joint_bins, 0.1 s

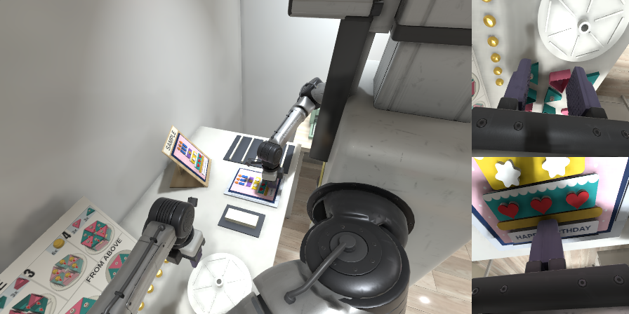R joints 39 60 -89 128 49 -75 70, 251 -255 26, -13 0 -99, 6 -100 -1, 0. L joints 71 52 -92 133 69 -85 -4, 354 192 184, 0 0 -100, -100 -6 0, 44. Torso joints 586. Base. Camera 111 383 763, 32 -67 -67, -92 -40 -4

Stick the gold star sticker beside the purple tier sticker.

129 129 128 129 129 127 128 0 128 128 128 128 128 128 128 120 128 128 128 128
